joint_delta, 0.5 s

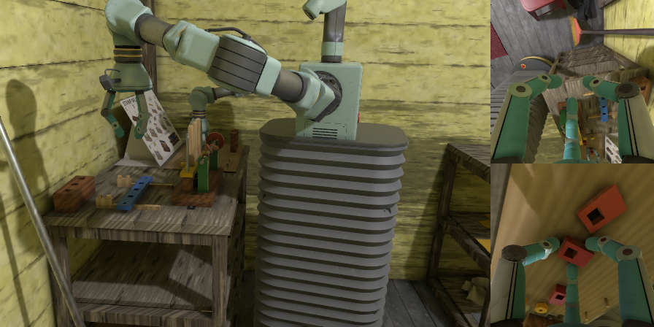R joints 85 44 -100 68 -115 91 -14, 585 -359 789, 0 0 -100, -98 -21 0, 43, tips 0 -29 147, 26 15 146, -25 15 147. L joints 131 69 -113 92 -124 133 3, 429 478 1059, 0 0 -100, 87 50 0, 34, tips 0 25 146, 22 -13 146, -22 -13 147. Torso joints 301. Base. Camera -33 1277 1253, 23 -93 -29, -97 -25 3

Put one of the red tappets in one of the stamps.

R495499501498500494502473t500510500i492495499m509494499 L500500500500500500500499t500499500i500500500m500500500 B500500500
